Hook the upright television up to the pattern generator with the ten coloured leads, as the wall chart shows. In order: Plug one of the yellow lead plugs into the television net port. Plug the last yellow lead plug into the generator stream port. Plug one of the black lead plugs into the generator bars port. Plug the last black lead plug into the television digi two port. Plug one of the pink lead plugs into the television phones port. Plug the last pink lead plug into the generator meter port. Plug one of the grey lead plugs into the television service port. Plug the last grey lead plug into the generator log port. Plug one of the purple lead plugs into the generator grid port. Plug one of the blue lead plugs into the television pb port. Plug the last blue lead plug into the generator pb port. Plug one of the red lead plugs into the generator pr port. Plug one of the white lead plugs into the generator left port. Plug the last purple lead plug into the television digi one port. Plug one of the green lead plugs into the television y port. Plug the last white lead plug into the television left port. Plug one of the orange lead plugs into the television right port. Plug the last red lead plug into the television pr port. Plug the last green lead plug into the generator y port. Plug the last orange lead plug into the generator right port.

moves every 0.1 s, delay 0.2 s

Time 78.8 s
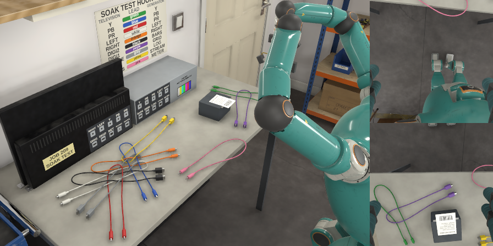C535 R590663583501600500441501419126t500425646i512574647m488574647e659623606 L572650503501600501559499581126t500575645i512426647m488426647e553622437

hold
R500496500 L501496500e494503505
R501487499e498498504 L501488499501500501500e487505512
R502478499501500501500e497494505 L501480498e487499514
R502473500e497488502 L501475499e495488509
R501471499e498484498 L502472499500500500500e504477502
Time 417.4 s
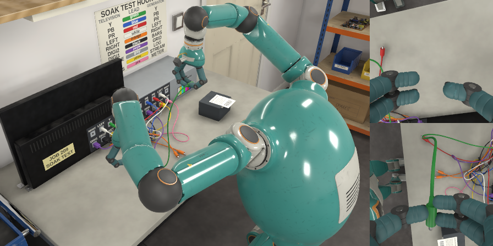C535 R505644519494600504419492559005t500488628i512510630m488511631e555607572 L455685460494600508420500440026t500522629i512479631m488479631e486638388

R531499552500497499500e537503542 L501500502500498500500
R532501552500497498500e537509541 L506502511500489500500
R531503553500498498500e542508537 L511507522500479499500
R529505555500498498500e546507532 L515511530499469499500
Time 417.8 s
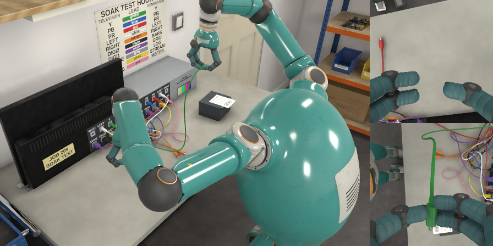C535 R518642541495600503416494555005t500488628i512510630m488511631e571607590 L456685462494600508425500434026t500522629i512479631m488479631e485637389

R528507554499497499500e544511529 L517511533499463498500
R527512555499497498500e541518528 L518512534500459497500
R524514554500497499500e538520524 L518510535500459498500
R522518555500497498500e537522521 L518512535500459498500
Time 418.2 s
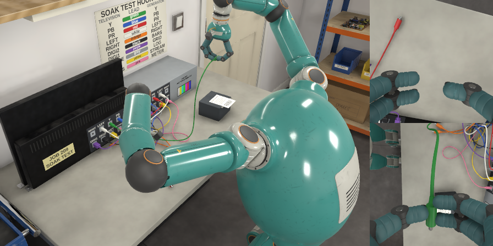C535 R530645565496600501414496551005t500488628i512510630m488511631e591612604 L463689476492600502466500406026t500522629i512479631m488479631e476631400

R521519555500497499500e535520516 L518511535501459497500
R519522554500497499500e534520513 L518511534501459497500e485487541
R519522553500497499500e531518510 L517510534501458498500e488487543
R518521550500498498500 L517511534501458498500e490489542
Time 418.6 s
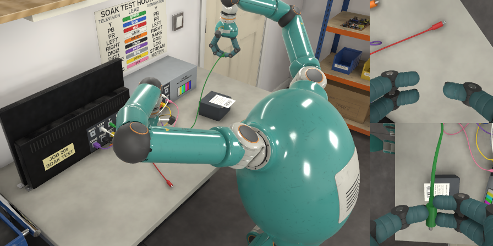C535 R539654588498600500412498547005t500488628i512510630m488511631e606622612 L470694491494600498526500403026t500522629i512479631m488479631e467626418

R516521547501498498500 L518512534501458497500e492492543
R514518541501498499500 L518511534501459498500e494493542
R512515535500498500500 L518510534501459498500e497493541
R510512528 L518511534502459498500
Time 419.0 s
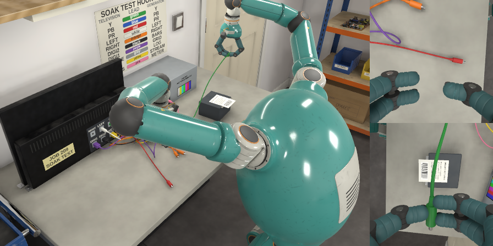C535 R545662609500600500410500544005t500488628i512510630m488511631e617628614 L477699505497600496577500436026t500522629i512479631m488479631e464622437

R508511523 L518513534502459499500
R504505513 L516515532502459499500
R501501504501500500500 L516518530502459499500e504499536
L514524526501460499500e504502535
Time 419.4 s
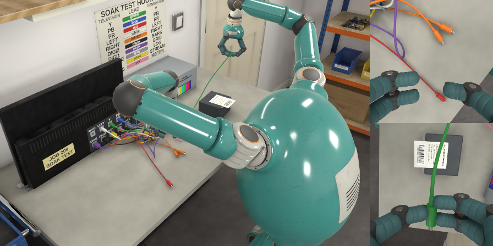C535 R549666618500600499410500543005t500488628i512510630m488511631e621630614 L484705520500600498600500490026t500522629i512479631m488479631e464620455

L510528520501464499500e503505530
R500499500 L506529512501474500500
L502526504501486500500
L500516500501494500500
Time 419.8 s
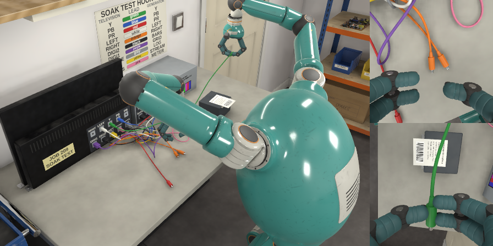C535 R549666618500600500410499543005t500488628i512510630m488511631e621630614 L489716529500600499592500540026t500522629i512479631m488479631e465622468

hold
hold
hold
hold
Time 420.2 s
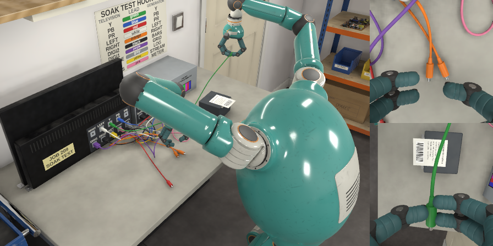C535 R549666618500600500410500543005t500488628i512510630m488511631e621630614 L489720529500600500589500545026t500522629i512479631m488479631e465624469

L500500500
L500502499500500499500t500497500i500504500m500504500
L501510497500501496500t500499499i500502499m500502499
L501519494500501493500t500498500i500503500m500503500
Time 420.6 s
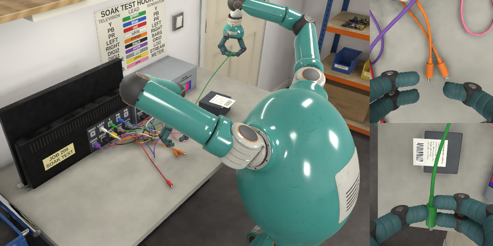C535 R549666618500600500410500543005t500488628i512510630m488511631e621630614 L489720529501600500589499545025t500521629i512479631m488479631e464624469

L500524493501501491500i500501499m500501499
L500524493501501491500t500496499i500503499m500503499
L500520495t500501500i500501500m500501500
L501516499t500498499i500503500m500503500
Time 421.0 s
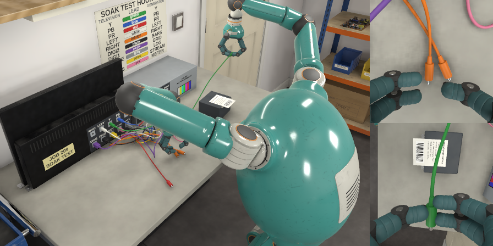C535 R549666618500600500410500543005t500488628i512510630m488511631e621630614 L490729526512599501589488543020t500519629i512482630m488482630e460632466

L501512500500500500500t500500501i500500501m500500501
L499508500500501500500t500496499i500502499m500502499
L495504498500507500500t500500501i500500501m500500501
L491502497500513500500t500498499i500503499m500503499e499501498
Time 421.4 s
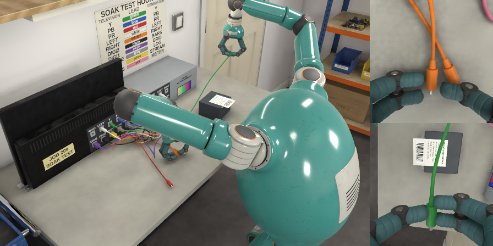C535 R549666618500600500410500543005t500488628i512510630m488511631e621630614 L490734526514599501590487543017t500517628i512484630m488484630e460636467

R500500500 L488500497501516500500t500497499i500503499m500503499
L487500497501518501500t500500501i500500501m500499500
L487500498500519501500m500498501
L487500500500517500500t500502502i500498501
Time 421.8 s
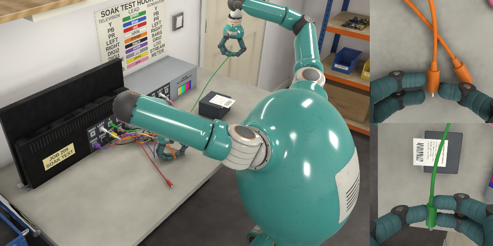C535 R549666618500600500410500543005t500488628i512510630m488511631e621630615 L485735524514599498597487521012t500515628i512486629m488486629e459637465

L492500504500511500500
L497501508t500501501
L500501510
L500501510
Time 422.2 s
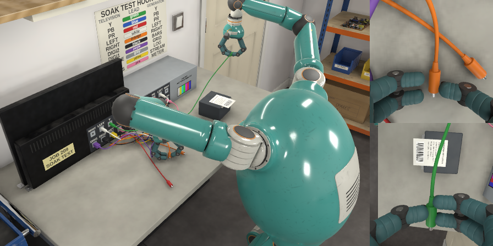C535 R549666618500600500410500543005t500488628i512510630m488511631e621630614 L482735525513599496599487505016t500517630i512484630m488484630e459639466

L500501507
Li500499501
hold
hold
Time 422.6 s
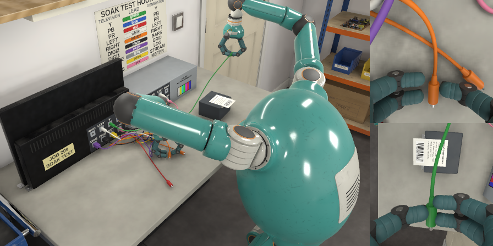C535 R549666618500600500410500543005t500488628i512510630m488511631e621630615 L482735528513599496599487505016t500518630i512485630m488484630e459639469

L500502500
L501503499t500495499i500503501m500504500
Lt500494499i500504501m500505500
Li500504501
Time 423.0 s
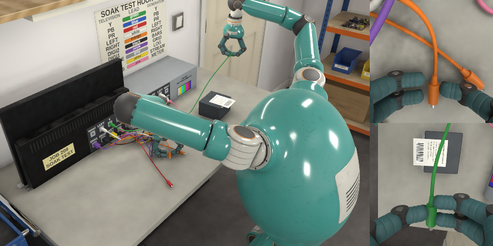C535 R549666618500600500410500543005t500488628i512510630m488511631e621630614 L482735528513599496599487505015t500517630i512485630m488485630e459639469

Lt500501500i500504501m500504501
Li500504501m500499500
Lt500499499i500501500m500501500
Lt500494497i500502499m500503498
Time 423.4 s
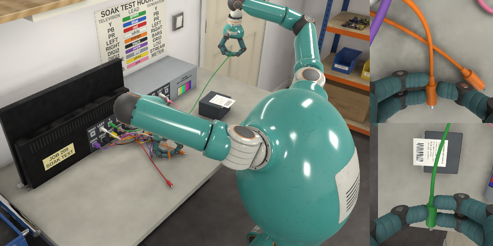C535 R549666618500600500410500543005t500488628i512510630m488511631e621630614 L482735528513599496599487505008t500515630i512490630m488489630e459639469

Lt500491496i500503498m500506498
Lt500492496i500504498
Lm500506498
Lt500493496
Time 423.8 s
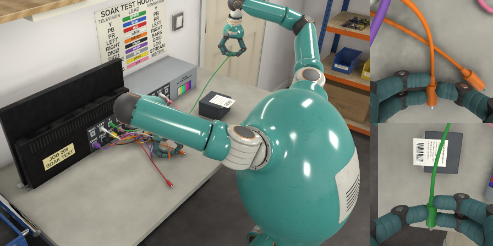C535 R549666618500600500410500543005t500488628i512510630m488511631e621630615 L482735528513599496599487505006t500513629i512491629m488489630e459639469

hold
hold
L502495497t500490494i500507496m500509496
L505489493t500488493i500508496m500510495
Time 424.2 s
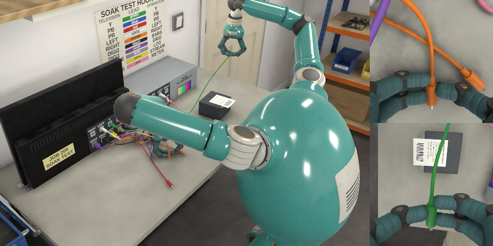C535 R549666618500600500410500543005t500488628i512510630m488511631e621630615 L482735528513599496599487505005t500512629i512491629m488489630e459639469

L511485487499501501500e502485492
L517487478498502501500i500509495e503483491
L521490470497503502500
L520492465497503502500
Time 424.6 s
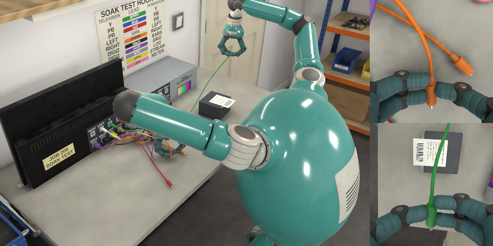C535 R549666618500600500410500543005t500488628i512510630m488511631e621630615 L485731524512599495599488504005t500512629i512491630m488489630e459636466

L514495460496504502500
L505498458496504503500
L496499458496503503500
L489499459496503503500
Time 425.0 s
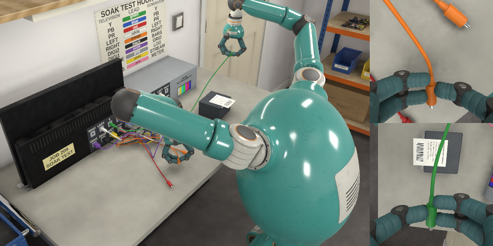C535 R549666618500600500410500543005t500488628i512510630m488511631e621630615 L492728506508599489600492499004t500512629i512491629m488489630e460630456

L482499460496503503500e501496464
L478499463497503503500e503498461
L473498465497504503500e505498461
L470499467497504503500
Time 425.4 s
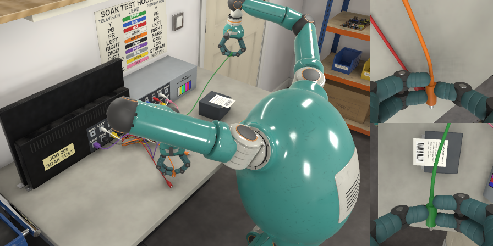C535 R549666618500600500410500543005t500488628i512510630m488511631e621630614 L486727489503599485600496495004t500512629i512491629m488489630e460629441

L468499470497503503500
L466498471497504503500
L463496472499512503500
L459493474501521503500
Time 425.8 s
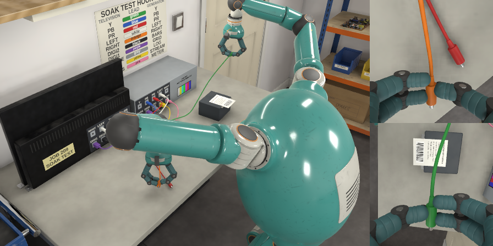C535 R549666618500600500410500543005t500488628i512510630m488511631e621630614 L472726476499598481599499489004t500512629i512491629m488489630e463630425

L457487482503530502500
L456481492503536502500
L459475505504538502500
L463471515504539502500
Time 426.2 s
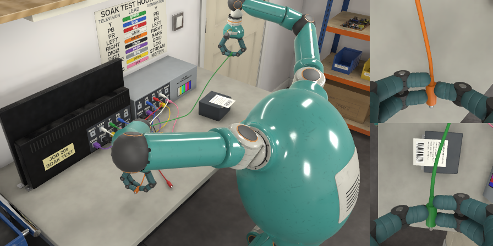C535 R549666618500600500410500543005t500488628i512510630m488511631e621630614 L455721468490599487587502451004t500512629i512491629m488489630e469633409

L467470523504539501500
L470471529504539500500
L473474534504539499500
L476479538504539499500
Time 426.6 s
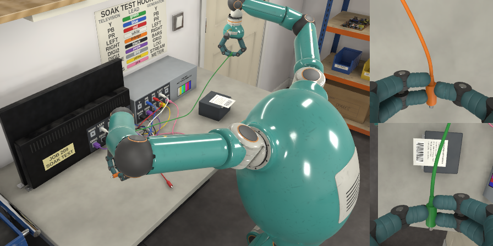C535 R549666618500600500410500543005t500488628i512510630m488511631e621630614 L440709477487599500547506412004t500512629i512491629m488489630e470631409

L479486543503539499500
L482493546503539498500e486495538
L485499548502539497500e485499545
L487503549502539498500e485505548
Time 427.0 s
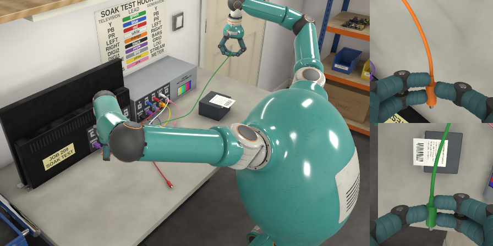C535 R549666618500600500410500543005t500488628i512510630m488511631e621630614 L430703495495599511493511401004t500512629i512491629m488489630e464629423

L489509548502539497500e487511551
L487512545502536497500
L486518538501524498500
L485518530501511500500
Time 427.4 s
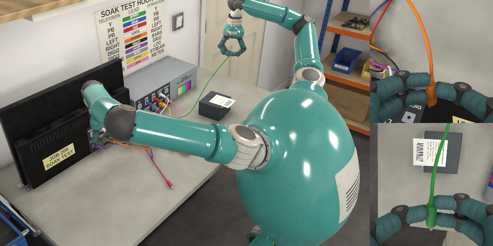C535 R549667618500600500410500543005t500488628i512510630m488511631e621631615 L425706515508599513442515420004t500512629i512491629m488489630e458634445

L486520520
L488519512
L493511506
hold
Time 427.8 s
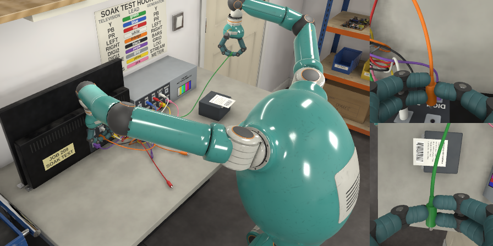C535 R549666618500600500410500543005t500488628i512510630m488511631e621631615 L419714525510599513435516426004t500512629i512491629m488489630e456642458

hold
hold
L496500502500500501500
L492500505501501501500
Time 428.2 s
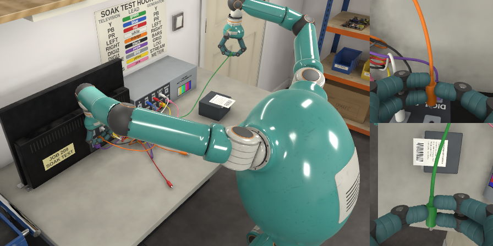C535 R549666618500600500410500543005t500488628i512510630m488511631e621631615 L419715525509599513435516426004t500512629i512491629m488489630e456642459

L491500507
L492500506500501501500
L493500506
L494500504
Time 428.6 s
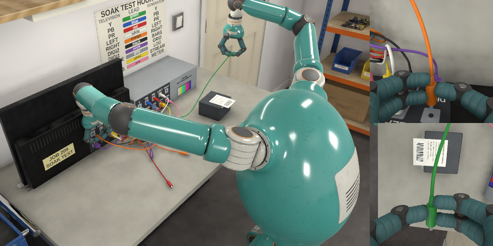C535 R549666618500600500410500543005t500488628i512510630m488511631e621631615 L415715528508599514434516427004t500512629i512491629m488489630e456644463

L496501503
L497500503
L497500503501500500500
L496500503
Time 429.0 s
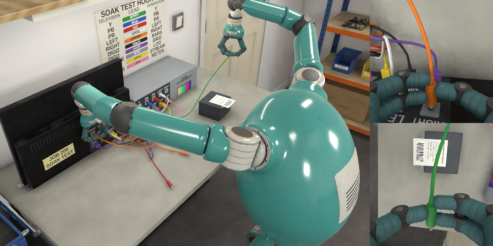C535 R549666618500600500410500543005t500488628i512510630m488511631e621631615 L413715529508599513434515427004t500512629i512491629m488489630e457646466

hold
hold
hold
L497499502t500487492i500510495m500511494
L496499503m500512494
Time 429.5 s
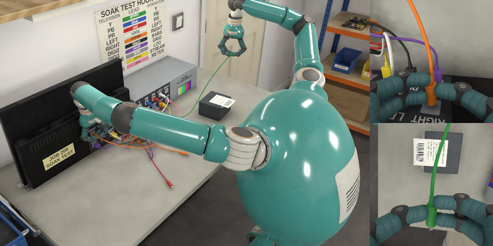C535 R549666618500600500410500543005t500488628i512510630m488511631e621631615 L413715530508599514434516427004t500512629i512491629m488489630e457647467

L495499504500500501500
L494499505501500502500
L493499506503499503500
L492500506503499503500
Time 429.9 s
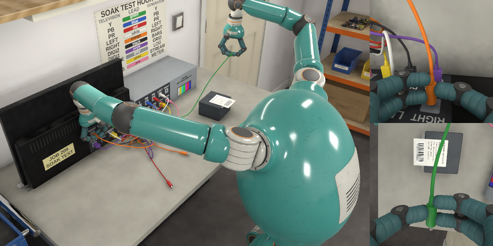C535 R549666618500600500410500543005t500488628i512510630m488511631e621631615 L412715530508599514433516427004t500511629i512491630m488489630e457647468

L493500505502499502500
L493499505
hold
L494500505501500501500
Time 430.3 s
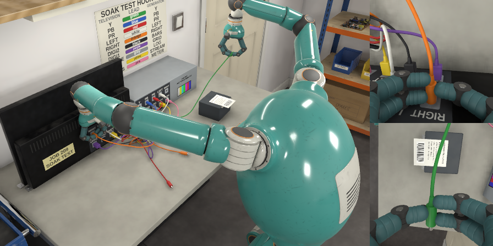C535 R549666618500600500410499543005t500488628i512510630m488511631e621631615 L411715531505598517434516427004t500511629i512491630m488489631e457647467

hold
hold
L496500502e502496501
L499500500
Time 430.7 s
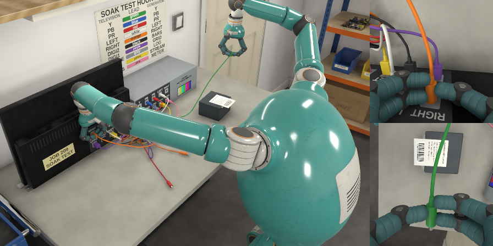C535 R549666618500600500410499543005t500488628i512510630m488511631e621631615 L411715531505598517434516427004t500511629i512491630m488489631e457647467

L500500500t500491494i500506496m500508495
Lt500499498i500499499m500501498
Lt500504500i500494501m500496500
Lt500505501i500494502m500495500
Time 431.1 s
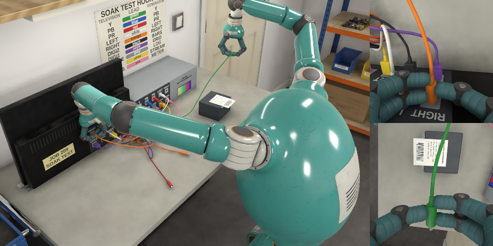C535 R549666618500600500410500543005t500488628i512510630m488511631e621630615 L411715531504598517434516427004t500512629i512491629m488489631e457645466

Lt500505501i500494501
Li500497501
Lt500501500i500499500
L500500499t500501500i500498500m500498500
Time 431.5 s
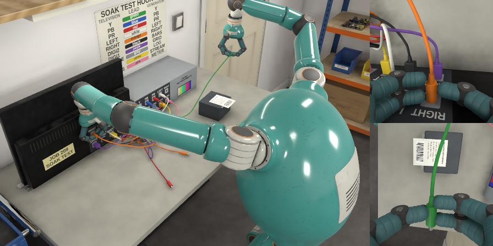C535 R549666618500600500410500543005t500488628i512510630m488511631e621630614 L411715531504598518434516427015t500517630i512485631m488484631e457645466

L500497499t500501500
L501493498t500503500i500496500m500497500
L508490493t500504500i500496500m500496500
L517490487500498500500
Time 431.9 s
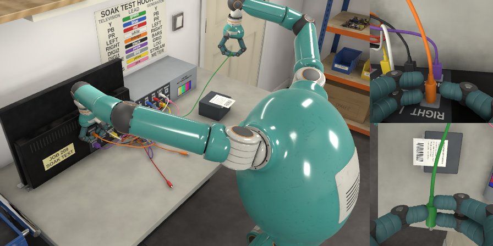C535 R549666618500600500410500543005t500488628i512510630m488511631e621630614 L411714531504598517434516427019t500518630i512482631m488482631e457644465

L525489481500488500500
L529489478499477500500
L530490478499468500500e507472465
L531493479498464500500e509473472
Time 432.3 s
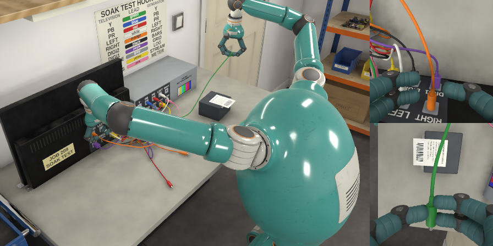C535 R549666618500600500410500543005t500488628i512510630m488511631e621630614 L421709523500599517447515416025t500522629i512479631m488479631e457636451

L532495480498462499500e508478478
Re501498499 L532496481498461498500e508482483
L532498481498461498500
L533501480497461498500
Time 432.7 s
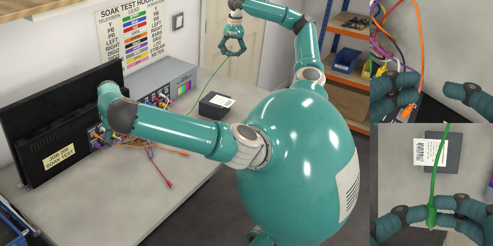C535 R549666618500600500410499543005t500488628i512510630m488511631e621629614 L434706515491599513499512401025t500522629i512479631m488479631e461626440

L532498482497461498500
L533500482498461498500e507487496
L533501482498461498500
L533500481498461497500
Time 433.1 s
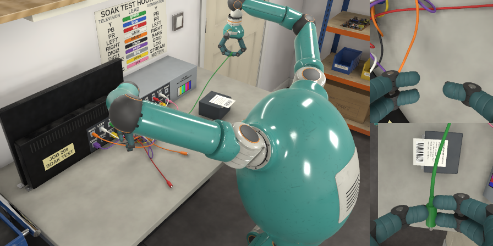C535 R549666618500600500410500543005t500488628i512510630m488511631e621630614 L448706507487599503553509415025t500522629i512479631m488479631e464621437

L532500482498461497500
L532501482498461497500
L533501482499461497500
L533502481499461497500
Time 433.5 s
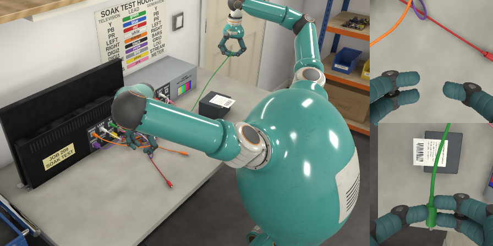C535 R549666618500600500410500543005t500488628i512510630m488511631e621630614 L462706499491599494590506457025t500522629i512479631m488479631e466618435

L533505482499461496500
L531509483500461496500
L526516486500462497500
L520523489500466497500
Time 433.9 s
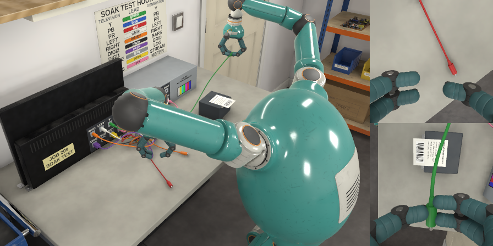C535 R549666618500600500410500543005t500488628i512510630m488511631e621630614 L476709491499600490599502513025t500522629i512479631m488479631e467618430

L512526493500476498500e493514501
L505524498500487499500e491516502
L501515500500495499500
hold
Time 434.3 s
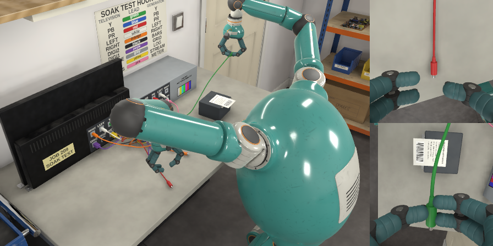C535 R549667618500600500410500543005t500488628i512510630m488511631e621630614 L482719488505599491588500548025t500522629i512479631m488479631e464623431

hold
hold
L501510499503500498500t500497500i500501500m500501500
L502520499506499496500t500495499i500503499m500503499
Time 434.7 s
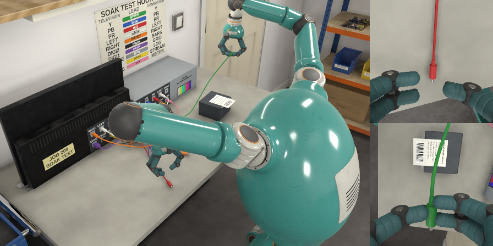C535 R549666618500600500410500543005t500488628i512510630m488511631e621630614 L482720488505599491587500549025t500522629i512479631m488479631e464624431

L502524498508499494500t500498500i500501500m500501500
L502523499507499494500t500497499i500503499m500503499
L501521499504500496500t500495498i500505498m500505498
L501517500502500499500t500493496i500506497m500506497
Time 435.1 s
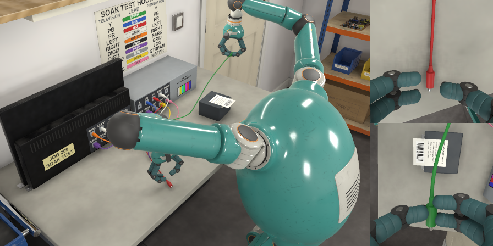C535 R549666618500600500410500543005t500488628i512510630m488511631e621630614 L484729488513599500586489549020t500518629i512481630m488481630e462630427

L500512500t500501500i500501500m500501500
L500508500t500504503i500499502m500499502
L500505500t500505503i500498502m500498502
hold
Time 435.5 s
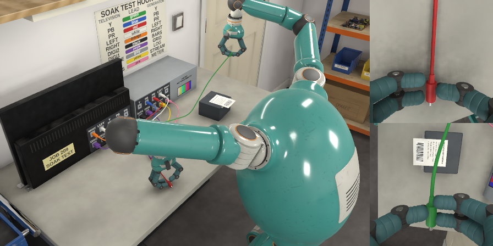C535 R549666618500600500410500543005t500488628i512510630m488511631e621630614 L484735488514599502586487549014t500516628i512484629m488484630e461633428

hold
Lt500495500i500503501m500504500
Lt500494500i500504501
L500501500t500494500m500505500
Lt500496500i500504501m500505500
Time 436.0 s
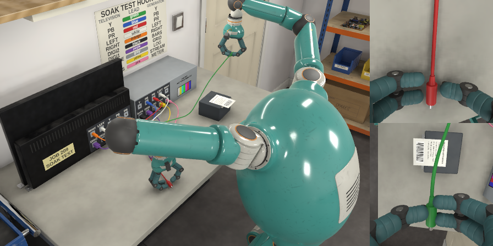C535 R549666618500600500410500543005t500488628i512510630m488511631e621630614 L484735488514599502586487549013t500516630i512486630m488485630e461633428

L500501500t500502500i500504501m500499500
Lt500501499i500499500m500501500
Lt500497498i500501499m500503499
Lt500493496i500503498m500506498
